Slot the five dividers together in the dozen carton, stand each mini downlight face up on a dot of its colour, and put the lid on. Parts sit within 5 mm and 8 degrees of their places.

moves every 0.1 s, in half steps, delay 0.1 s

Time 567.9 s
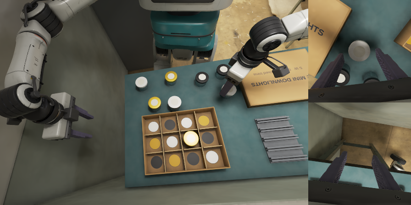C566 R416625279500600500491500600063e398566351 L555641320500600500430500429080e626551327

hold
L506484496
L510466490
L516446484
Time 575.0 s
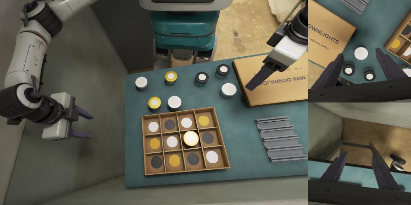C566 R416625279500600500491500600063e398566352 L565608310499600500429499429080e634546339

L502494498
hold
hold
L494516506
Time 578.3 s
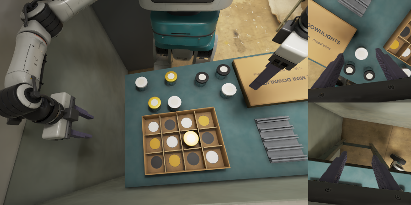C566 R416625279500600500491500600063e398566352 L565606309500600500430500429080e634546339

L480554520
L472570526
L469584531e484506474
L469592533e477506468
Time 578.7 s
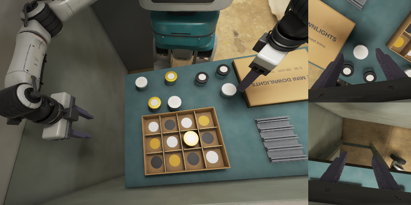C566 R416625279500600500491500600063e398566351 L560619314501600500430500429080e633547336

L472586526e477510466
L480574518
L488556510
L494538506
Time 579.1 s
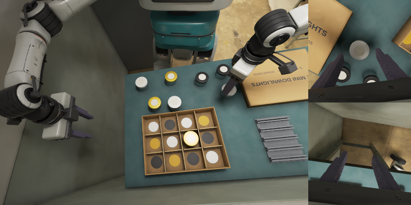C566 R416625279500600500491500600063e398566351 L555637319501600500430501429080e627549329

L498518502
L500506500
hold
hold
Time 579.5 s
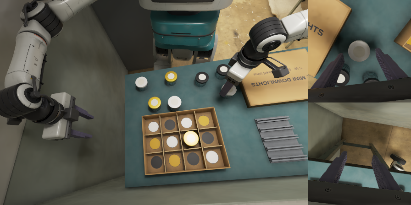C566 R416625279500600500491500600063e398566352 L555641320500600500430500429080e626551327

L504484496
L510466490
L518446484
L522430478
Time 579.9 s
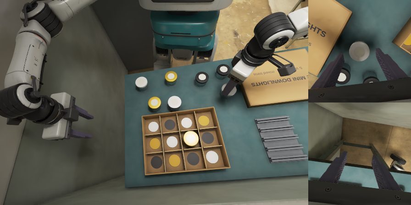C566 R416625279500600500491500600063e398566352 L556636318500600500430500429080e628551329

L526414474e523482536
L530406471e519480534
L528412474e512484526
L524424478e506486516
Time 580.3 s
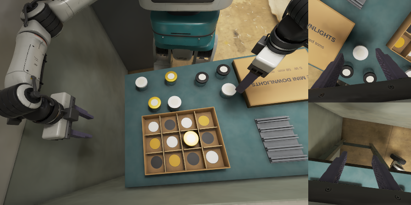C566 R416625279500600500491500600063e398566352 L562617313499600500430500429080e633548337

L518444482
L512464488
L506484494
hold
